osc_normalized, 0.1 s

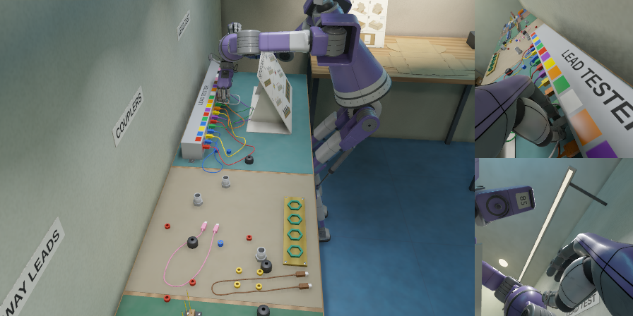R 460 -169 264, -14 99 3, -3 -4 100, 22, tips 15 28 124, 24 66 125, 6 65 125, -10 40 66. L 504 68 50, -1 -1 -100, -1 -100 1, 6, tips 18 -34 125, 21 -58 127, 4 -52 122, -10 -40 66. Base. Camera 266 1704 966, 8 -79 -60, -99 -10 -1

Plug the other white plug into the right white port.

[0.000, 0.000, 0.000, 0.000, 0.000, 0.000, 0.52, 0.000, 0.000, 0.000, 0.000, 0.000, 0.000, 0.000, 0.000, 0.000, 0.000, 0.000, 0.000, 0.020, -0.001, 0.000, 0.000, 0.000, 0.000, 1.00, 0.000, 0.000, 0.000, 0.000, 0.000, 0.000, 0.000, 0.000, 0.000, 0.000, 0.000, 0.000, 0.000, 0.000, 0.000]
